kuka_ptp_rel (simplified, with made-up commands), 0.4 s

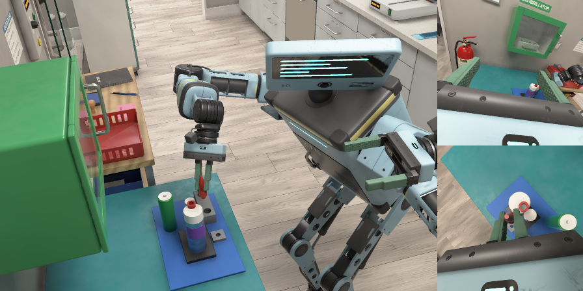R joints 136 31 -86 108 -96 68 37, 539 -20 230, 40 40 -82, 70 -71 0, 14. L joints 64 69 42 129 -85 78 21, 384 386 483, 90 -42 -7, -42 -91 4, 110. Torso joints 332. Base. Camera 961 872 1039, -39 -72 -57, -85 52 -7

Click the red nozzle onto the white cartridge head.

R: PTP_REL {A1 3.22, A2 -4.43, A3 -0.80, A4 -6.79, A5 -2.73, A6 5.16, A7 10.44}
R: GRIP(8.8)
L: PTP_REL {A1 0.02, A2 0.08, A3 -0.07, A4 0.01, A5 0.00, A6 -0.08, A7 0.05}
